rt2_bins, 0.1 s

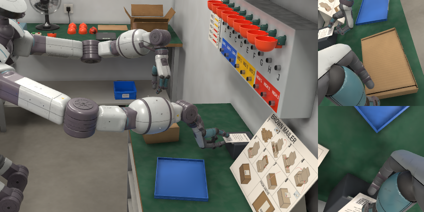R 1079 -268 76, 97 17 -19, -22 20 -95, 9, tips 21 36 153, 23 78 155, 9 54 93. L 827 96 171, -17 19 -97, -36 90 24, 8, tips 22 -38 153, 24 -78 155, 8 -54 93. Base. Camera 543 -1820 952, 14 90 -41, 99 -14 4

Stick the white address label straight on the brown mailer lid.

0 128 128 128 128 128 128 250 128 129 128 128 126 128 128 128 128 128 128 128 128 128 128 238 128 128 128 128 128 128 128 128 128 128 128 128
